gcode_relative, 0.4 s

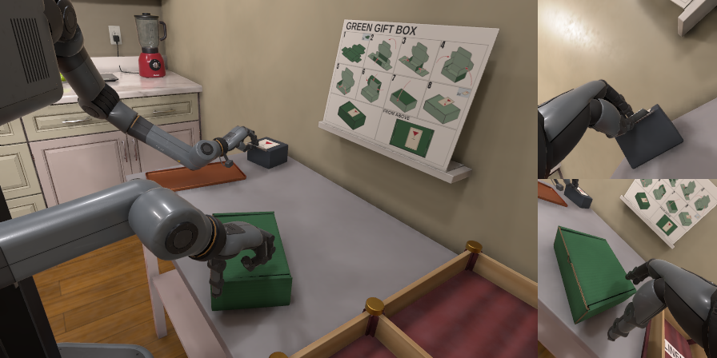R 529 -138 115, 14 14 -98, 68 70 19, 96, tips 17 -10 123, 29 102 125, 6 104 124, -13 40 66. L 525 562 89, 57 61 -55, -38 -40 -83, 0, tips 17 -40 123, 24 -54 124, 6 -54 124, -13 -41 61. Base. Camera 559 -601 529, 2 89 -45, 100 0 4

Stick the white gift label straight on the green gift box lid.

T1 G91 G1 X0.0 Y0.0 Z0.0 A0.0 B0.0 C0.0 S95.5
T2 G91 G1 X-0.6 Y0.0 Z32.4
T2 M100 (thumb) 0.9 -4.3 -1.4
T2 M100 (index) -0.1 2.7 -0.6
T2 M100 (middle) 0.0 0.9 0.4
T2 M100 (ring) 0.0 -0.3 -1.0
